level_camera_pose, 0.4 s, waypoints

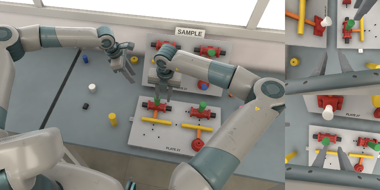R 72 826 546, 1 100 0, 98 -1 -22, 38. L -68 824 666, 36 93 -1, -4 0 -100, 38. Base. Camera 964, -2 83 56, 100 2 0
R518706387501600500598499478038 L483706416536593499496500400038 B500500500

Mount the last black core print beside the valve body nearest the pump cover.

R476707391500600501597500475038 L453706441545589505511500401043
